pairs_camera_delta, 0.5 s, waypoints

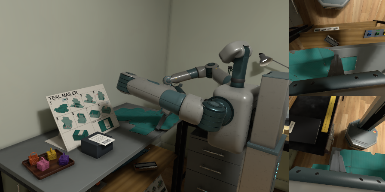R 264 126 1693, 34 94 7, -47 23 -85, 0. L 89 197 1402, -42 80 42, -47 20 -86, 0. Camera 1369, 5 -96 -27

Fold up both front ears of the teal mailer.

R: position x=+4 y=-8 z=+6 rotation rx=-0.7 ry=-0.1 rz=+0.5 | L: position x=-6 y=-3 z=-12 rotation rx=+0.7 ry=+0.7 rz=-0.4 grip=+1
